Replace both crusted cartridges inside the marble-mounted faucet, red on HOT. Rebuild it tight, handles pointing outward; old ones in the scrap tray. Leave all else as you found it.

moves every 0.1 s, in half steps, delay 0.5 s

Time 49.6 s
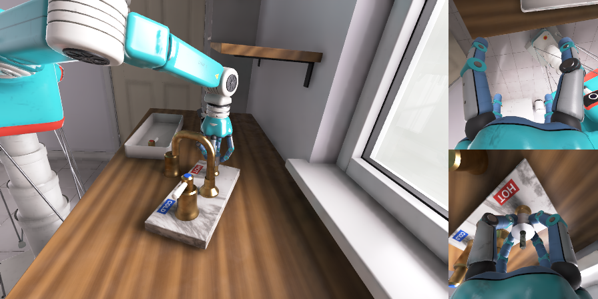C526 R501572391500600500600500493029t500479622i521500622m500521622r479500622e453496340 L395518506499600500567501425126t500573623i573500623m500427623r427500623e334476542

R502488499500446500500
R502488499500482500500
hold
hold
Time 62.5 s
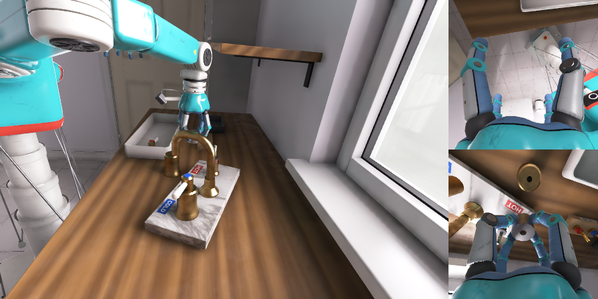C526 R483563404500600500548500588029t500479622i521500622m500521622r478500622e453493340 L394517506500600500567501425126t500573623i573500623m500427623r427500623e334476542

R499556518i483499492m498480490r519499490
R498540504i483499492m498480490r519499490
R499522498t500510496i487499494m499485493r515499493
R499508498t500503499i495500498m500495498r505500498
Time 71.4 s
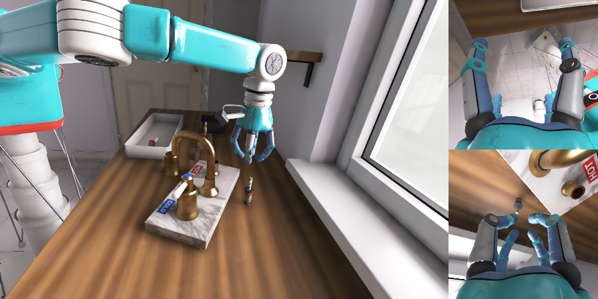C526 R521556372502600503530497595028t500479623i520500623m500521623r479500623e454495341 L395517506500600500567501425126t500573623i573500623m500427623r427500623e334476542

R430504576517530499500
R430506576518532501500
R433506576518532501500
R444506580520530502500e512502516
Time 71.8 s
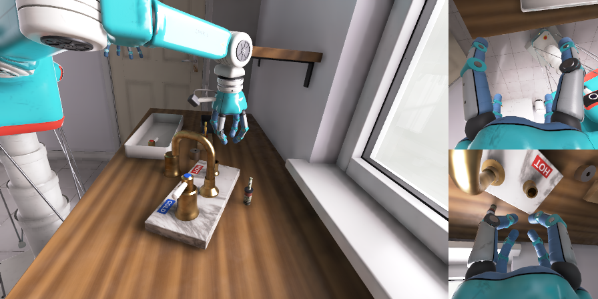C526 R507553388507599512550486585028t500479623i520500623m500521623r479500623e449491334 L394517506500600500567501425126t500573623i573500623m500427623r427500623e334476542

R460506585521530504500
R485504591521530504500
R505506593521530504500
R518510590519528505500
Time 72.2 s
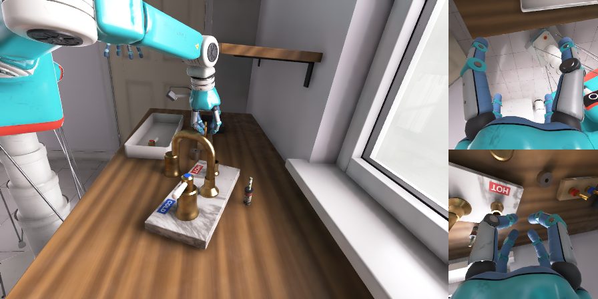C526 R491555405511597523569476569028t500479623i520500623m500521623r479500623e447490332 L394517506500600500567501425126t500573623i573500623m500427623r427500623e334476542

R521518581517524505500
R515524557512518503500
R508524529508510501500
R503514510
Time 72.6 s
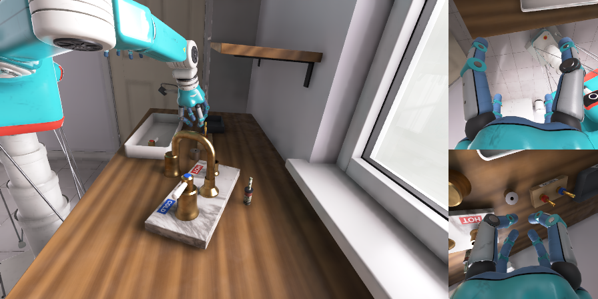C526 R483557424516593534582469547028t500479623i520500623m500521623r479500623e452492339 L394517506500600500567501425126t500573623i573500623m500427623r427500623e334476542

hold
hold
hold
R502508512
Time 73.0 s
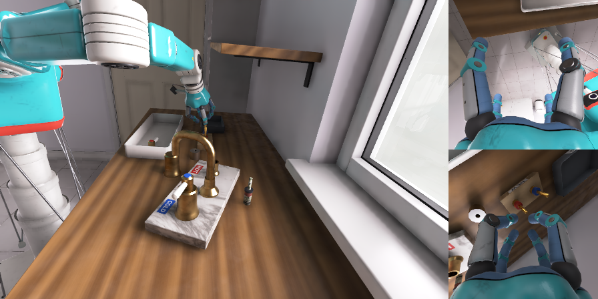C526 R487562443520589542591467527028t500479623i520500623m500521623r479500623e460500351 L395517506500600500567501425126t500573623i573500623m500427623r427500623e334476542

R505520522
R505530519
R504534512e506514518
R501536504e506512513
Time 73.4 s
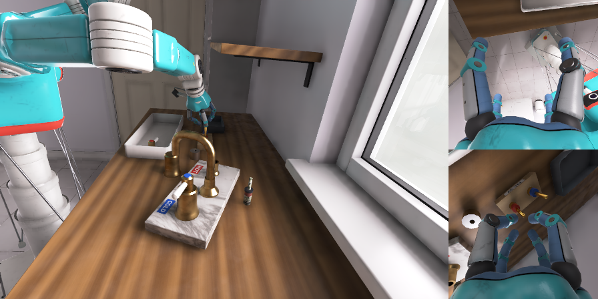C526 R487563444520588542591467526028t500479623i520500623m500521623r479500623e460500351 L394517506500600500567501425126t500573623i573500623m500427623r427500623e334476542

R500530500t500504500i497500500m500496500r504500500
R498518497t500505500i496500500m500495500r505500500
R499506498t500505500
Rt500505500i496500500m500495500r505500500
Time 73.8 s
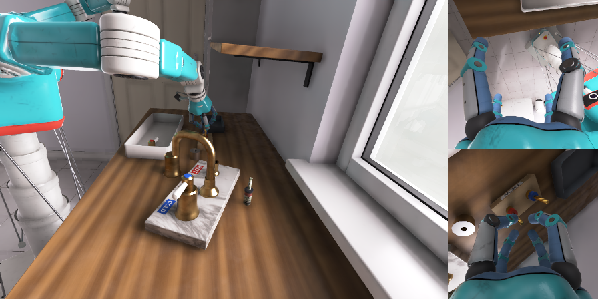C526 R488568448520588542591467526028t500479623i520500623m500521623r479500623e461503355 L395517506500600500567501425126t500573623i573500623m500427623r427500623e334476542

Rt500505500i496500500m500495500r505500500
Rt500505500i496500500m500495500r505500500
Rt500505500i495500500m500495500r505500500
Rt500505500i495500500m500495500r505500500
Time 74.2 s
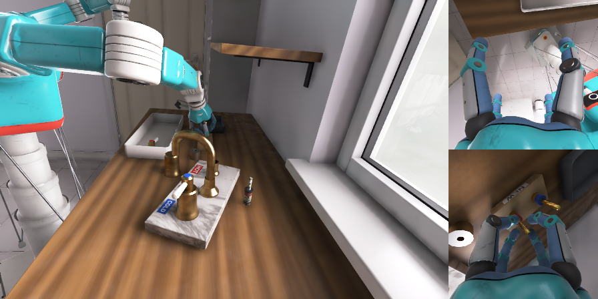C526 R489574448520588542591467526021t500483623i518500623m500517623r483500623e462506357 L395517506500600500567501425126t500573623i573500623m500427623r427500623e334476542

Rt500505500i495500500m500494500r505500500
Rt500500499i495500500m500499499r502500499
Rt500501499i498500500m500497499r502500499
R499496498t500505497i494500496m500491495r507500496
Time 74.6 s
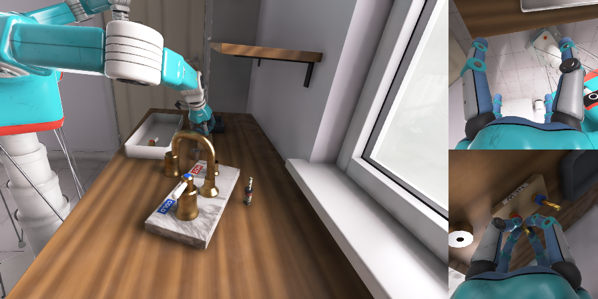C526 R489574448520588542591467526009t500490623i513500623m500512623r488500623e462506357 L394517506500600500567501425126t500573623i573500623m500427623r427500623e334476542

R497486500t500509496i490500494m500487494r512500494
R497476500t500511494i487500492m500484491r515500491
R499466498r514500492
R499460496
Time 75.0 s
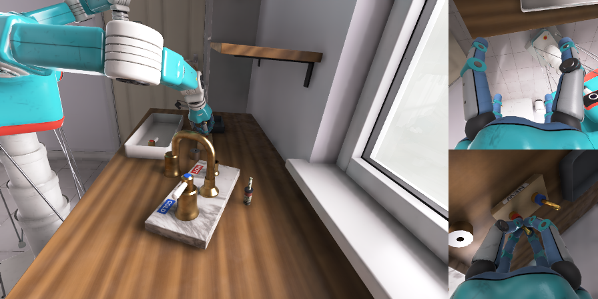C526 R489574448520588542591467526007t500491624i510500624m500511624r490500624e462506357 L394517506500600500567501425126t500573623i573500623m500427623r427500623e334476542

R504456476497498500500t500509495
R510454451496496501500
R512456429494494502500
R514462415491492502500
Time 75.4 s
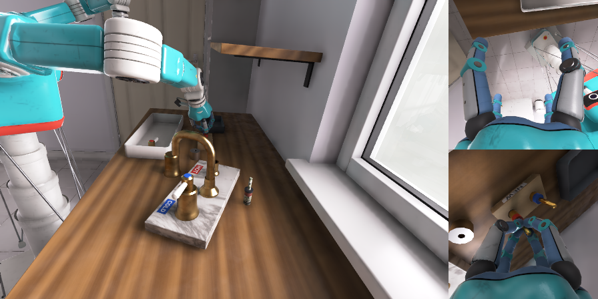C526 R489571448520588542591467526003t500493623i509500623m500509624r492500623e462505357 L394517506500600500567501425126t500573623i573500623m500427623r427500623e334476542

R516466408490490503500
R518468407491490505500
R518470409492490503500
R518470409491490502500
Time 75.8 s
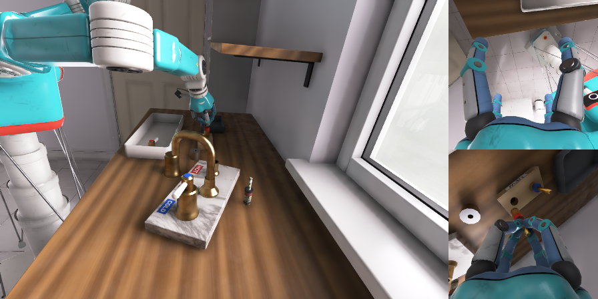C526 R490562441519589541590468528003t500493623i509500623m500509624r492500623e460500352 L395517506500600500567501425126t500573623i573500623m500427623r427500623e334476542

R518468409491490502500
R516470408492492503500
R516480411492492503500
R515492419492490503500
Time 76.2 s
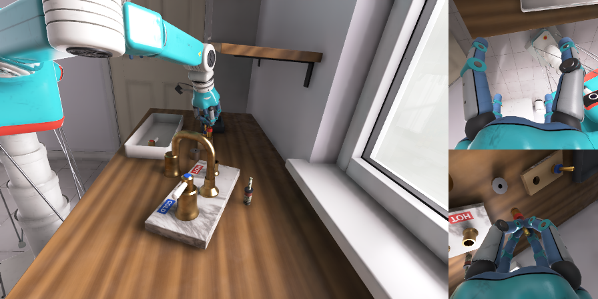C526 R494555420514592536589472537003t500493623i509500623m500509624r492500623e453493340 L394517506500600500567501425126t500573623i573500623m500427623r427500623e334476542

R511510443494494502500
R506522469496498501500
R501518489
hold
